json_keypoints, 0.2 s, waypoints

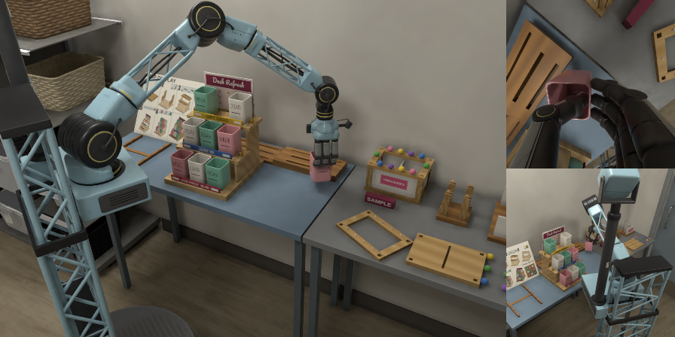R 840 -104 139, 0 -1 -100, -44 -90 1, 0, tips 0 -13 176, 30 8 178, 0 8 178, -30 9 177. Base. Camera -137 -1249 1020, 43 74 -52, 85 -52 -3
{"arm": {"points": [839.6, -102.7, 259.1, 844.2, -95.2, 139.0, 835.4, -113.1, 139.2], "thumb": [0.0, -13.5, 175.5], "index": [30.3, 7.7, 178.1], "middle": [0.0, 8.3, 177.9], "ring": [-30.3, 9.0, 177.3]}, "base": [0.0, 0.0, 0.000]}

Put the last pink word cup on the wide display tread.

{"arm": {"points": [790.4, -82.4, 332.8, 795.7, -73.9, 212.8, 785.2, -91.0, 212.8], "thumb": [0.0, 10.6, 162.6], "index": [30.3, -6.5, 171.7], "middle": [0.0, -4.0, 171.9], "ring": [-30.3, -1.9, 172.1]}, "base": [-0.1, 0.1, 0.001]}
